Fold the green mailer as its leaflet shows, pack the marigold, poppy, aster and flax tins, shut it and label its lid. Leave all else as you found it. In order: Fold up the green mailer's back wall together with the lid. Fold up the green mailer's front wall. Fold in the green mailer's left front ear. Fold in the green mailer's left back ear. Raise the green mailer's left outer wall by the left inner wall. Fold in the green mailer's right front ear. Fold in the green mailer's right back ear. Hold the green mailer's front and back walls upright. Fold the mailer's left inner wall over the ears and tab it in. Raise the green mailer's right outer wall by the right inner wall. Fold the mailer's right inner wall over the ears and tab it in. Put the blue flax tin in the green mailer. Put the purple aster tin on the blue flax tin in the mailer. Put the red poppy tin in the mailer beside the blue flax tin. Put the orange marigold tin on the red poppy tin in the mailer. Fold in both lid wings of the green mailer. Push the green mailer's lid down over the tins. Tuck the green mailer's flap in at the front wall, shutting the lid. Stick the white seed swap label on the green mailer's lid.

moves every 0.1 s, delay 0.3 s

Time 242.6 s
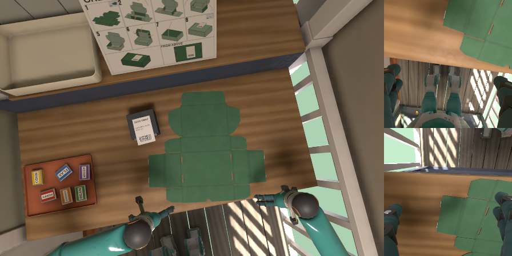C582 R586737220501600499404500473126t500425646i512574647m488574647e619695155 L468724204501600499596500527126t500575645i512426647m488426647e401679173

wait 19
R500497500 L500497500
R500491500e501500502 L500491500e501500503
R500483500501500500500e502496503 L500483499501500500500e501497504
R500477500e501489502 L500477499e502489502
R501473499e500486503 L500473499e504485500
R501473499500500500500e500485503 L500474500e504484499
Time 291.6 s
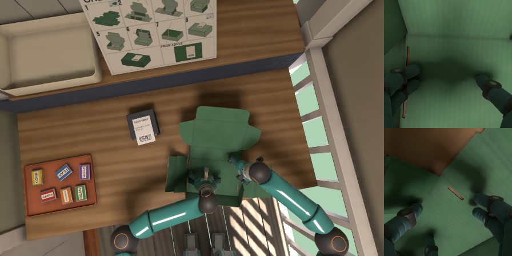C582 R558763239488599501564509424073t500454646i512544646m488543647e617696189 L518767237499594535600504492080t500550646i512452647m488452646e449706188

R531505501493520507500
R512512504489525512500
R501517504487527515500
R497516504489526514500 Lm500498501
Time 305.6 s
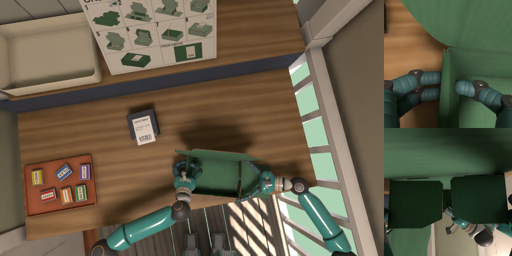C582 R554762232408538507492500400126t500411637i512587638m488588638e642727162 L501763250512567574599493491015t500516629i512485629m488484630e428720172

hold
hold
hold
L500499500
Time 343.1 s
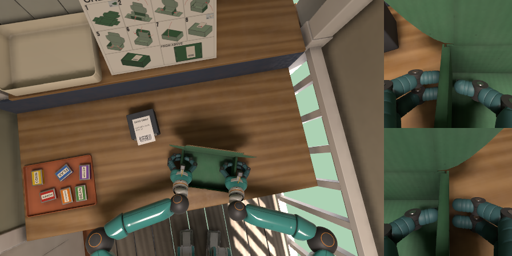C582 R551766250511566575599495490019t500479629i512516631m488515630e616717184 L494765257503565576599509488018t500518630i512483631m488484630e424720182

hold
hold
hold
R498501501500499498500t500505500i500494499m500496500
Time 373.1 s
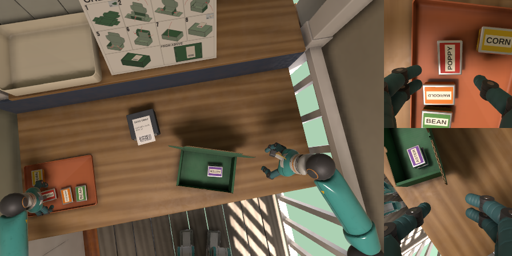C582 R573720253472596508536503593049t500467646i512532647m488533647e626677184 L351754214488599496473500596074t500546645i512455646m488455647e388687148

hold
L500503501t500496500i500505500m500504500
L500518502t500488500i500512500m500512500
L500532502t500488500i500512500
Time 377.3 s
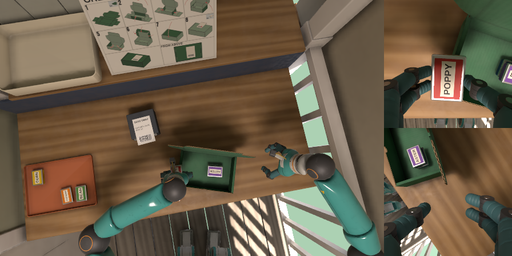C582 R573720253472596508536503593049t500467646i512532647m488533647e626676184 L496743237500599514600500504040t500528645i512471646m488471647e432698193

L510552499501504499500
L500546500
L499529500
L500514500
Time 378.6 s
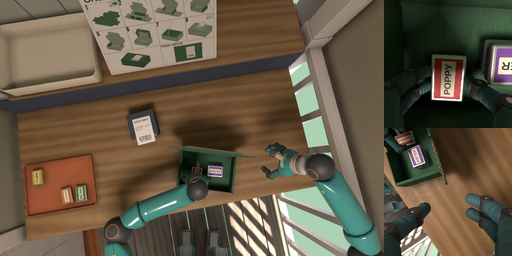C582 R573720253472596508536503593049t500467646i512532647m488533647e626676184 L510767236501599514599500487043t500530645i512470646m488470647e442709194

L500472500t500506500i500494500m500495500
L498450500i500496500
L486446502500499500500m500497500
L471457503500497500500i500499500
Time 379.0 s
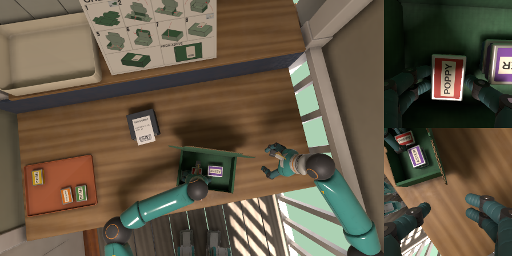C582 R573720253472596508536503593049t500467646i512532647m488533647e626676184 L510762236501599514599500488051t500534645i512466646m488466647e442707194

L454475506500496500500
L443492507499496500500
L438500507499495500500
L438501507500495500500
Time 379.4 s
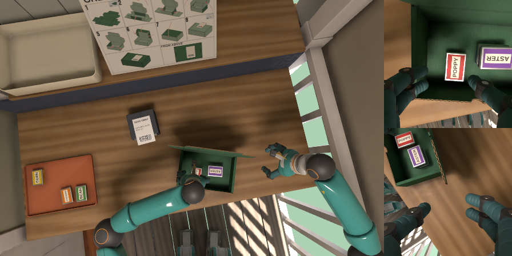C582 R573720253472596508536503593049t500467646i512532647m488533647e626676184 L498743237501599515600500491056t500537645i512464646m488464647e432697193

L438502504500495500500
L438503500500495500500
L438504495500495500500
L438505491500495500500
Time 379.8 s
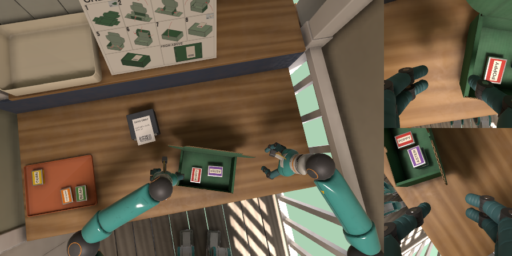C582 R573720253472596508536503593049t500467646i512532647m488533647e626676184 L470743240500599514600500498056t500537645i512464646m488464647e414695183

L438506488500495500500
L439507486500496501500
L440507484499496501500
L441507484499495500500
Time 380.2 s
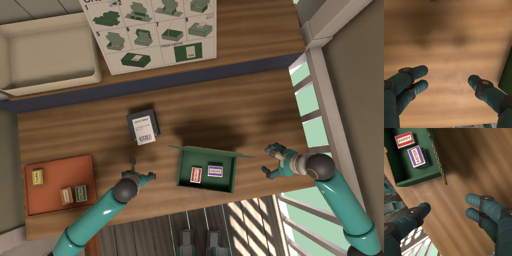C582 R573720253472596508536503593049t500467646i512532647m488533647e626676184 L443745236500599514600499506056t500537645i512464646m488464647e399691167

L440507484500495500500
L440508484500495500500
L440507484500495500500
L440507484500495500500
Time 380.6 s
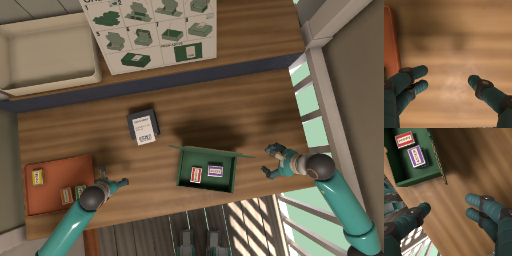C582 R573720253472596508536503593049t500467646i512532647m488533647e626676184 L420748230499599514599500512056t500537645i512464646m488464647e389685152

L440507483500495501500
L440507483500495501500
L440507484500495500500
L444507485500496500500
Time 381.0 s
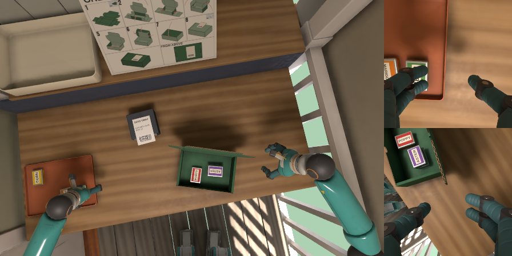C582 R573720253472596508536503593049t500467646i512532647m488533647e626676184 L393751222498599514598500520056t500537645i512464646m488464647e386678140

L466505491
L489502497
L500500500
hold
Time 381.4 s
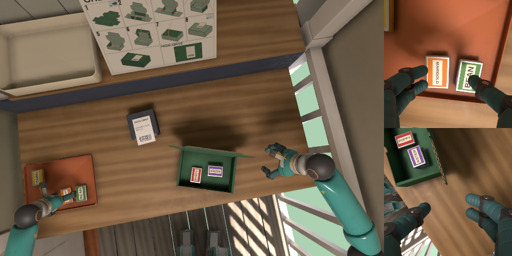C582 R573720253472596508536503593049t500467646i512532647m488533647e626676184 L369754215497599514597500526057t500537645i512464646m488464647e385676137

L500500500
hold
L500506500
L500517502
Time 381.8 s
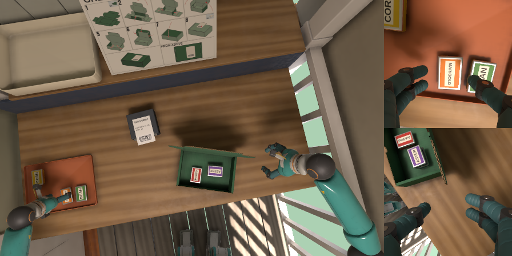C582 R573720253472596508536503593049t500467646i512532647m488533647e626676184 L368755215496599514597500526057t500537645i512464646m488464647e385676137

L499523502
L499521501
L500516500500499500500
L501514500
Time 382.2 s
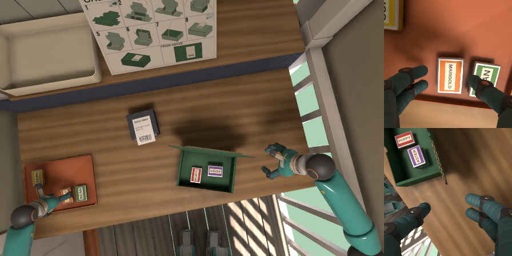C582 R573720253472596508536503593049t500467646i512532647m488533647e626676184 L368761216496599514597500526057t500537645i512464646m488464647e385679138

L500510500
L500505500
hold
hold
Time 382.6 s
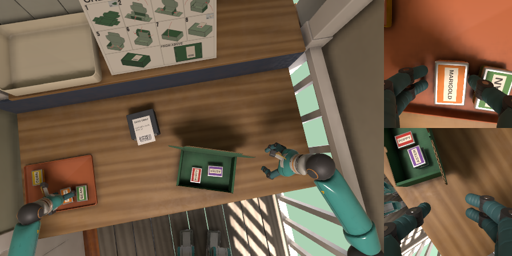C582 R573720253472596508536503593049t500467646i512532647m488533647e626676184 L368767216496599514596500527057t500537645i512464646m488464647e385683139

L501500500t500496500i500504500m500504500
L502500501t500488500i500512500m500512500
L503500501t500488500i500512500m500512500
L503500501t500489500i500511500m500511500
Lt500494498i500505499m500504499
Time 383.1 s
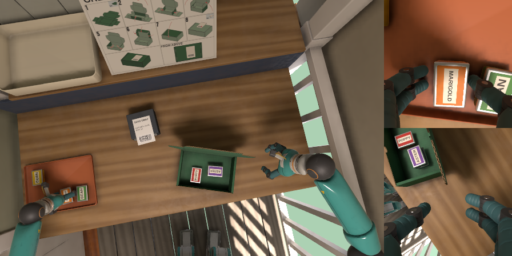C582 R573720253472596508536503593049t500467646i512532647m488533647e626676184 L368767216496599514596500527044t500531645i512470647m488470647e385683139

Lt500485495i500511497m500510497
Lt500478492i500516495m500515495
Lt500479493
Lt500477493i500519495m500518495
hold
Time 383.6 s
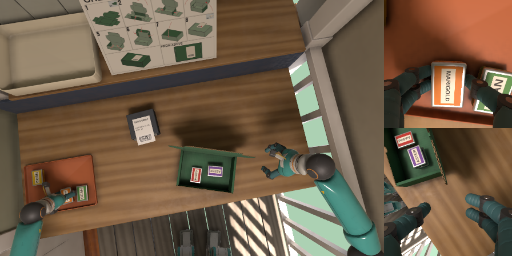C582 R573720253472596508536503593049t500467646i512532647m488533647e626676184 L369767216496599514596500527040t500529645i512471647m488472647e385683139

L501496500
L508478502500501500500
L518460505500502500500
L536466510500503500500
L552483513500504500500
L559492516500505500500e503506513
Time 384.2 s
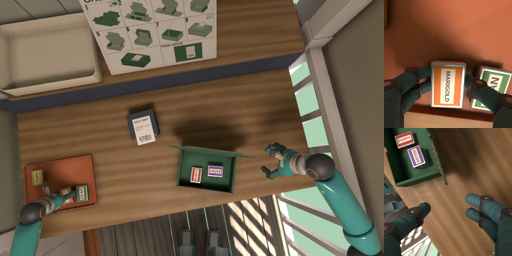C582 R573720253472596508536503593049t500467646i512532647m488533647e626676184 L373758217496599514597500525040t500529645i512471647m488472647e385678138

L559492516500505500500e504508518
L560492516500505500500
L560493515500504499500
L559490517500504499500
